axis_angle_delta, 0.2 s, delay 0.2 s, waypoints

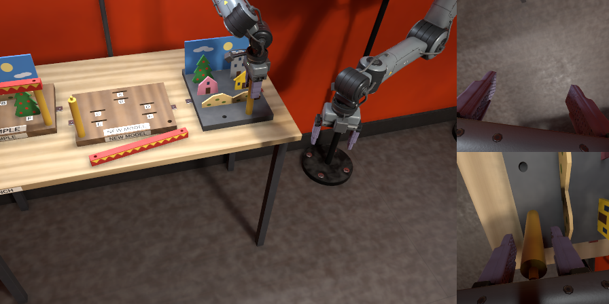R 157 -306 953, 0 0 -100, -91 -42 0, 48. L 388 -53 990, 0 0 -100, 0 100 0, 94. Base. Camera 1276 -285 1847, -67 -5 -74, -14 99 6

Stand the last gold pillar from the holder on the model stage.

right position: 0.0 0.0 0.0; gripper: 0.0
left position: 0.0 0.0 0.1
base: 0.0 0.0 0.0
